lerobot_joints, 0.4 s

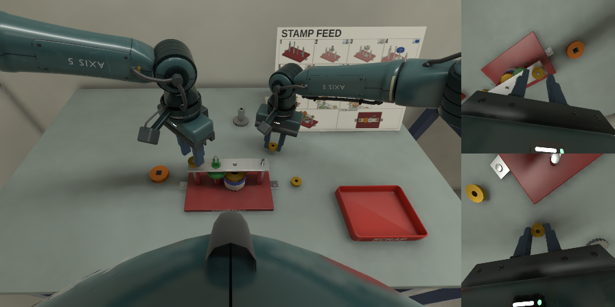R joints 89 21 -112 72 -84 69 -108, 541 -124 34, 0 0 -100, 37 93 0, 26. L joints 104 28 -111 106 -81 73 -150, 422 85 132, 0 0 -100, 70 72 0, 36. Torso joints 438. Base. Head 0 50. Camera 106 0 512, 64 0 -76, 0 -100 0
{"right_j1.pos": 88.9, "right_j2.pos": 21.4, "right_j3.pos": -111.8, "right_j4.pos": 72.4, "right_j5.pos": -84.3, "right_j6.pos": 68.6, "right_j7.pos": -108.4, "right_grip.pos": 24, "left_j1.pos": 104.1, "left_j2.pos": 27.7, "left_j3.pos": -111.2, "left_j4.pos": 105.8, "left_j5.pos": -81.4, "left_j6.pos": 72.9, "left_j7.pos": -149.8, "left_grip.pos": 33, "t1.pos": 438.3, "forward.pos": 0.0, "left.pos": 0.0, "turn_left.pos": 0.0, "pan.pos": 0.0, "tilt.pos": 49.9}

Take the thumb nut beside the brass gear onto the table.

{"right_j1.pos": 87.0, "right_j2.pos": 20.6, "right_j3.pos": -112.3, "right_j4.pos": 70.8, "right_j5.pos": -85.1, "right_j6.pos": 67.2, "right_j7.pos": -108.8, "right_grip.pos": 15, "left_j1.pos": 101.8, "left_j2.pos": 27.2, "left_j3.pos": -112.5, "left_j4.pos": 105.2, "left_j5.pos": -83.9, "left_j6.pos": 71.0, "left_j7.pos": -149.4, "left_grip.pos": 33, "t1.pos": 438.4, "forward.pos": 0.0, "left.pos": 0.0, "turn_left.pos": 0.0, "pan.pos": 0.0, "tilt.pos": 49.9}
